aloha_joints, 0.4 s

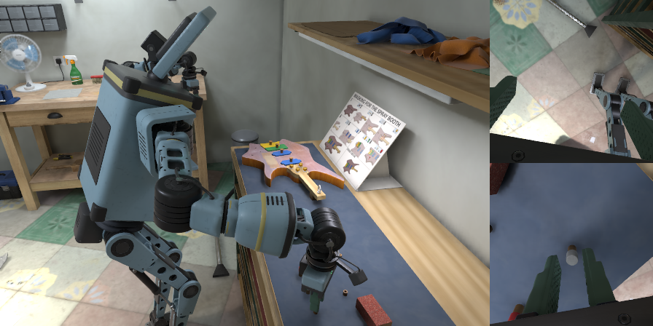R joints 111 115 -97 84 92 -81 29, 190 -748 53, 0 0 -100, -87 -50 0, 24. L joints 135 83 -96 121 -80 101 -142, 374 415 191, 1 0 -100, -2 -100 0, 110. Torso joints 434. Base. Camera -231 -1155 711, 44 77 -46, 86 -50 -2
[2.356, 1.455, -1.674, 2.114, -1.400, 1.769, -2.484, 1.00, 1.930, 1.999, -1.692, 1.465, 1.614, -1.407, 0.507, 0.22, 0.434, 0.000, 0.000, 0.000]

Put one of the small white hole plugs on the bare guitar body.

[2.356, 1.455, -1.674, 2.114, -1.400, 1.769, -2.484, 1.00, 1.927, 1.994, -1.724, 1.462, 1.618, -1.371, 0.507, 0.22, 0.434, 0.000, 0.000, 0.000]
